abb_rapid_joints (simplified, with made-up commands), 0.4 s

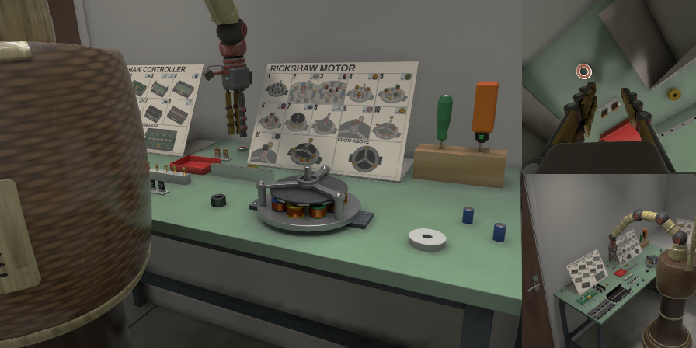R joints 32 52 31 59 -1 38 39, 621 -372 85, -1 0 -100, -94 -33 1, 43. Torso joints 408. Base. Camera -624 -291 361, 94 -10 -32, -13 -99 -5
MoveAbsJ [32.1,51.8,30.9,58.7,-0.5,38.5,39.1], v10, fine, tool0;
g_MoveTo 43.1;
Set_torso [407.8];
Set_base [0.0,0.0,0.0];

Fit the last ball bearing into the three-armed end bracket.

MoveAbsJ [30.5,63.5,24.5,47.0,-0.2,44.2,43.3], v200, fine, tool0;
Set_base [-0.1,-0.1,0.0];
